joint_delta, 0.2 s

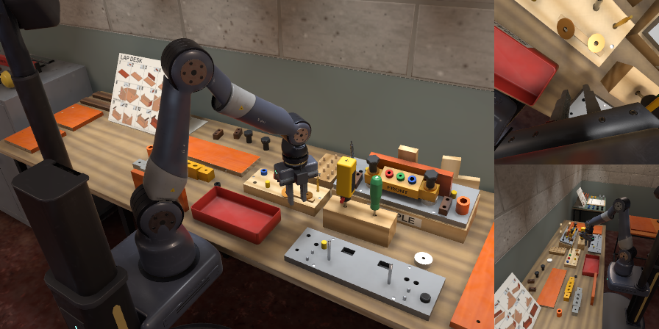R joints 32 26 101 0 52 95, 386 -203 102, 0 -1 -100, 81 -59 0, 27. Torso joints 440. Base. Camera -488 -740 899, 65 53 -55, 58 -81 -9

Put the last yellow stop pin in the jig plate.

R406499502508498624500 B500500500
